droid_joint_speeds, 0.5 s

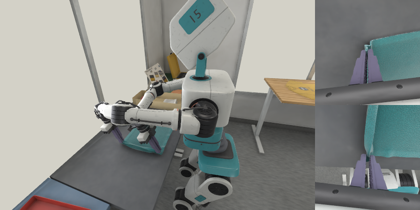R joints 79 -10 -94 79 -77 90 95, 273 110 44, -38 -7 -92, -9 -99 12, 9. L joints 94 8 -118 50 124 -81 29, 534 82 44, -25 -8 -97, -9 -99 11, 4. Torso joints 323. Base. Camera 72 692 676, 27 -84 -47, -96 -28 -6

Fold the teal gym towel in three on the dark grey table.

[0.26, 0.59, 0.07, 1.03, -0.08, -0.02, 0.44, 0.94, 0.08, -0.34, 0.13, -0.18, 0.12, -0.06, 0.20, 1.00, 0.002, 0.000, 0.000, 0.000]
